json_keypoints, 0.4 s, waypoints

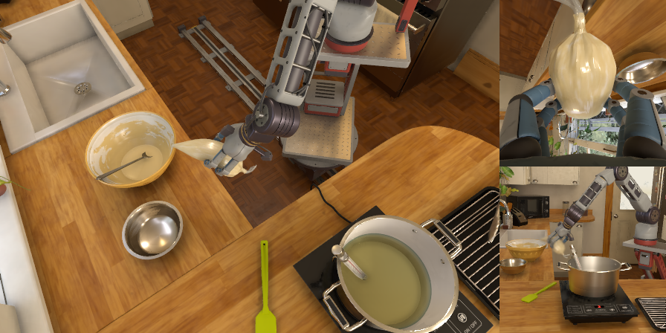R 764 -323 175, -4 -63 -78, 100 -7 1, 58, tips 18 -38 147, 18 36 147, -18 32 147, -18 -33 147. Base. Camera 1186 -113 875, -49 -14 -86, -19 98 -5
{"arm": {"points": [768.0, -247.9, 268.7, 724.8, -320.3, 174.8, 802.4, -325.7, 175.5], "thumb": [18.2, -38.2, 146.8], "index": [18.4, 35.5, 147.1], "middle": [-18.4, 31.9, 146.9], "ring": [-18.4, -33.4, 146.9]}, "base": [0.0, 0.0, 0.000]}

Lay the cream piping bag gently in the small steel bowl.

{"arm": {"points": [818.3, -302.4, 264.6, 806.4, -384.9, 172.8, 866.8, -371.4, 173.7], "thumb": [18.8, -33.5, 146.0], "index": [18.4, 29.6, 145.9], "middle": [-18.4, 25.7, 145.8], "ring": [-18.4, -27.5, 145.9]}}
